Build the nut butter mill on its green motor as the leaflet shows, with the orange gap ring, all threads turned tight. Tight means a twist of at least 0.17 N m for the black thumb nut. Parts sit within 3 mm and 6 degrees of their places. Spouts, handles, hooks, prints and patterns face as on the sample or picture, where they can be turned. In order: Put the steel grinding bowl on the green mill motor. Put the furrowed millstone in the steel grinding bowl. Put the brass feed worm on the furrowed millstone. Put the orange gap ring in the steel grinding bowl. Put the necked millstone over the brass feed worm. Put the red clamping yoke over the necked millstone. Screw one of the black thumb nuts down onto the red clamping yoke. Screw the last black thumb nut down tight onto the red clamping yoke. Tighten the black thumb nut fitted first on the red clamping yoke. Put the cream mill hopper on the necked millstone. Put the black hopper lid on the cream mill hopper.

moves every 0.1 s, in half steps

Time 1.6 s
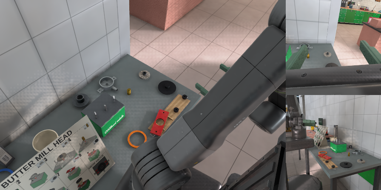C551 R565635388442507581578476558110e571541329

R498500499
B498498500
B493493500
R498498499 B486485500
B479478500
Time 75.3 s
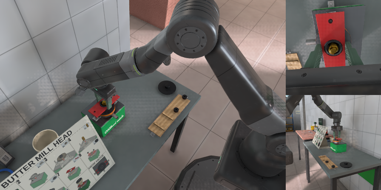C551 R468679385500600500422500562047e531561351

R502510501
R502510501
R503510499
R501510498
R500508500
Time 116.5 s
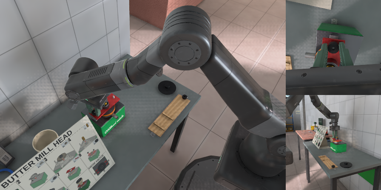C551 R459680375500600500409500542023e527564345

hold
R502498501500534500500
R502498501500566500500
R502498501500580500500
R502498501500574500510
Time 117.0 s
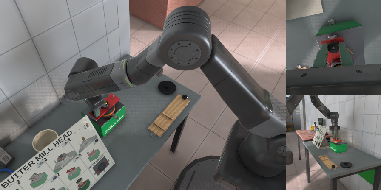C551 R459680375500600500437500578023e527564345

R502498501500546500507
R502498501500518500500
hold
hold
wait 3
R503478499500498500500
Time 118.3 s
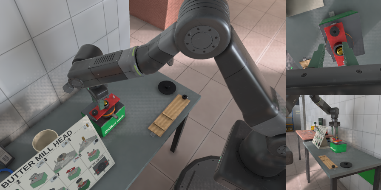C551 R466668378500600500435500576036e535556346

R577512534500464500500
R579518534500464500500
R579520535500466500500
R579520535500466500500
R581520535500464500500
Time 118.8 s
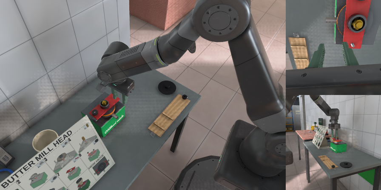C551 R486673387499600500414499551036e543550351

R581520535500464500500
R579520535501466498500
R579520535501466498500
R579520535500464500500
R579520535500464500500
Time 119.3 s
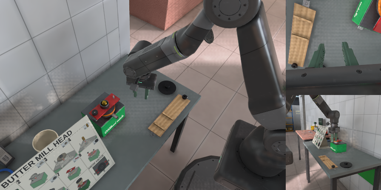C551 R507679397500600500402500520036e550547359

R579520535500466500500
R579520535500466500500
R579520535501464498500
R579520535501464498500
R579520535500464500500
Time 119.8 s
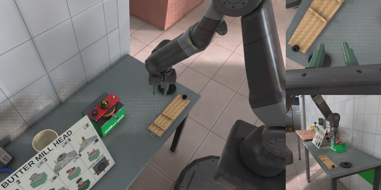C551 R528684406500600500401500487036e556546368

R579520535500466500500
R579520535502466501500
R577520534502464501500
R580520533501464498500
R577522534501464498500
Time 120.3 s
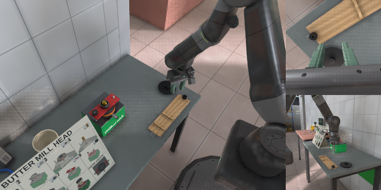C551 R549690416500600500410499456036e563548379

R568534529500466500500
R554546522500470500500
R532548513503478499500
R513540504503480499500
R504522499500456500500
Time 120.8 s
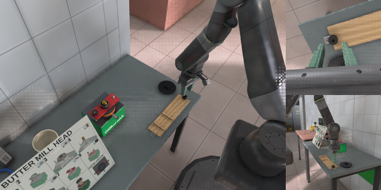C551 R561701421500600500424500435036e564555390

R503506499500426500500
R501498498502410501500
R501498498502406501500
R500498500500406500500
R501498498500406500500
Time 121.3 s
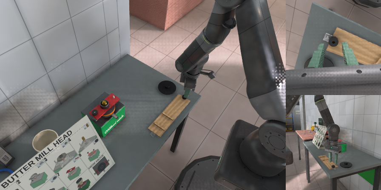C551 R561702421500600500492500400036e564556391

R501498498500406500500
R501498498500408500500
R501500498500408500500
R501500498500406500500
R501498498502406501500
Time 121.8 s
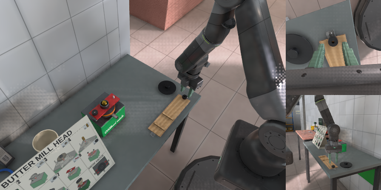C551 R561702421500600499570500429036e563556391

R501498498502414501500
R501498498500446500500
R501498498500478500500
hold
hold
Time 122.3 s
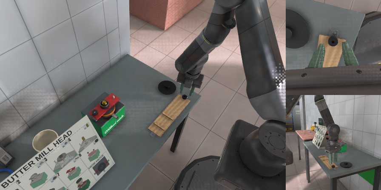C551 R561702421500600500593500464036e563556391

R501500498500502500500
hold
R501502498
R501516498
R500534500500502500500
R500538500
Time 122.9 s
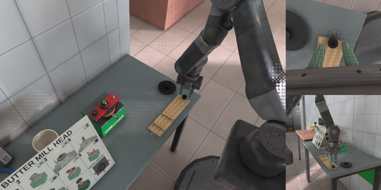C551 R561706421500600500593500463036e562559393

R501528498
R501514496
hold
hold
R501498498500500500483
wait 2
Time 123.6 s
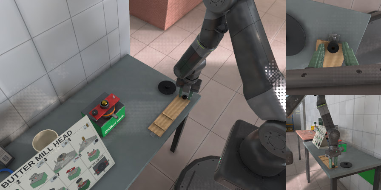C551 R561710421500600500593500463036e560562396

hold
hold
hold
hold
R501498498500500500495
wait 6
R497476497502496501500
R491452495502490501500
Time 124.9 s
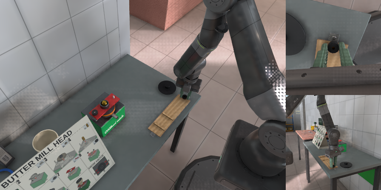C551 R561709421500600500593500464023e560561395

R474436489500478500500
R451432484500470500500
R430444477500466500500
R418460473500464500500
R412468473500462500500
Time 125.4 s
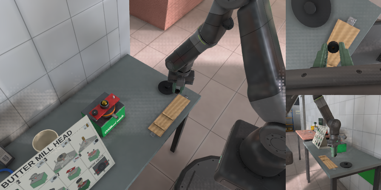C551 R546694416500600500599500490023e559551380

R410470472499462502500
R412470473499462502500
R412470473500464500500
R412470473500464500500
R412470473499464502500
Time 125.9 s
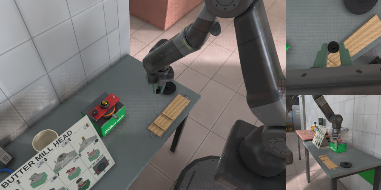C551 R522686410500600500597499524023e552549369

R412472473499464502500
R412472473500462500500
R413470471500462500500
R412470473500464500500
R412470473499464502500
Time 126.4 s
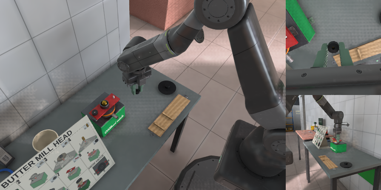C551 R498678402500600501583499556023e545551361

R412470473499464502500
R416472474500464500500
R423476477500466500500
R445494482499474502500
R470510490499484502500
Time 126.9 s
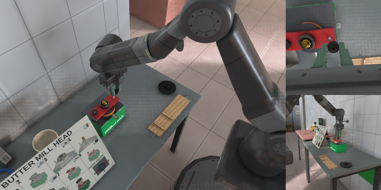C551 R478673396500600500562500578023e538556356

R489512496500492500500
hold
hold
R502498501499500502500
R502498501
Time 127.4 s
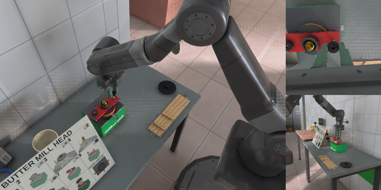C551 R476675396500600500559500581023e536557356

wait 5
R502498501
hold
hold
hold
R502502501
R502506501
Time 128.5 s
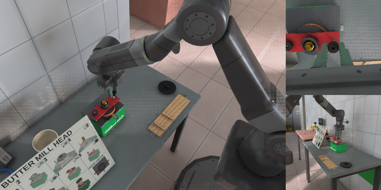C551 R476675396500600500559500580023e536557357

R503510499
R503510499
R503510499
R502510501
R502510501
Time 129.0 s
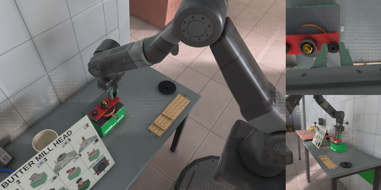C551 R476678396500600500559500580023e535559357

R502508501
R503506499
hold
hold
R503506499500546500500
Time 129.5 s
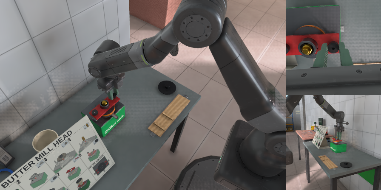C551 R476678396500600500562500578023e535559357

R503506499500592500500
R503506499500610500500
R503506499500612500500
R503506499500614500500
R503506499500614500500
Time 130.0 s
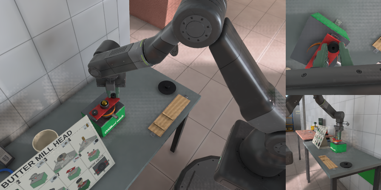C551 R476678396500600500599500490023e535559357

R503506499500614500500
R503506499500614500500
R503506499500612500500
R503506499500612500500
R503506499500614500500
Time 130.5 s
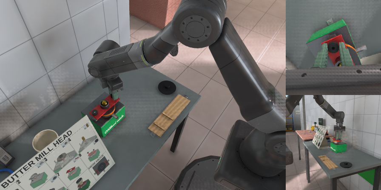C551 R476679396500600500543500410023e535559357

R503506499500614500500
R503506499500614500500
R503506499500612500500
R503506499500612500500
R503506499500614500500
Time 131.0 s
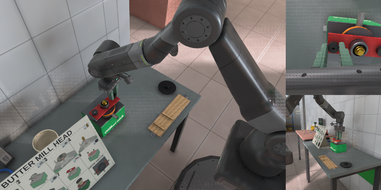C551 R476679396500600500445500417023e535559357

R503506499500614500500
R503506499500614500500
R503506499500614500500
R503506499500612500500
R503506499500612500500
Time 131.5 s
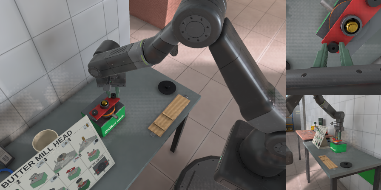C551 R476679396500600500400500504023e534559357

R503506499500614500500
R503506499500614500500
R503506499500614500500
R503506499500614500500
R503506499500612500500
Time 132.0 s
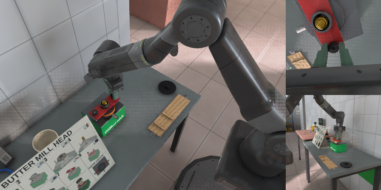C551 R476679396500600500452500588023e535559357

R503506499500612500500
R503506499500606500510
R503506499500568500507
R503506499500526500500
hold
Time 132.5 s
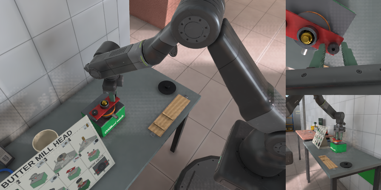C551 R476680396500600500511500599030e534560357

hold
hold
hold
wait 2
R502498501500458500500
R502498501500414500500
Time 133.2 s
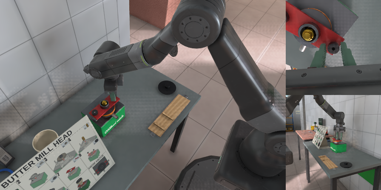C551 R476680396500600500490500600030e534560357

R500498500500396500500
R501498498500396500500
R503498499500396500500
R503498499500396500500
R502498501500394500500
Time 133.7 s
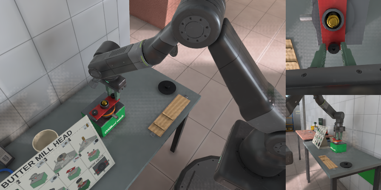C551 R476679396500600500413500549030e534560357

R502500501500394500500
R502500501500396500500
R503498499500396500500
R501498498500394500500
R501498498500394500500
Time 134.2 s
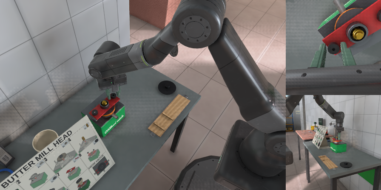C551 R476679396500600500410500456030e534559357

R502498501500396500500
R502498501500396500500
R502498501500396500500
R503498499500394500500
R503498499500394500500
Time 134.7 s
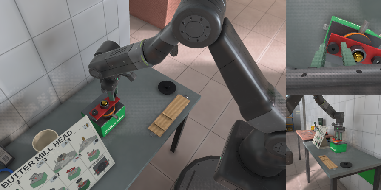C551 R476679396500600500486500401030e535559357

R500498500500396500500
R500498500500396500500
R503498499500394500500
R503498499500394500500
R502498501500396500500
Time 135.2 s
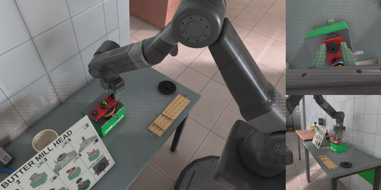C551 R476679396500600500573500432030e535559357

R502498501500396500500
R502498501500394500500
R501498498500394500500
R501498498500396500500
R502498501499396502500
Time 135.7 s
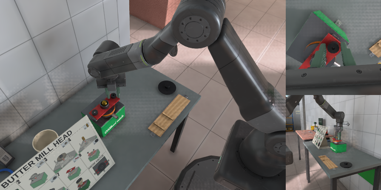C551 R476679396501600500598500521030e534560357

R502498501499394502500
R502498501500394500500
R503498499502402501500
R503498499500438500500
hold
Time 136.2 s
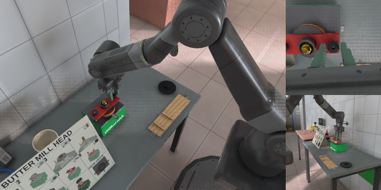C551 R476679396500600500556500583030e535559357

hold
R500500500499500502489
hold
hold
hold
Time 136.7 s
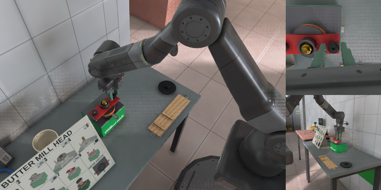C551 R476679396500600500556500583023e535559357

hold
R503498499
hold
R503498499500500500495
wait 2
R503498499500544500500
R503498499500586500500
R503498499500604500500
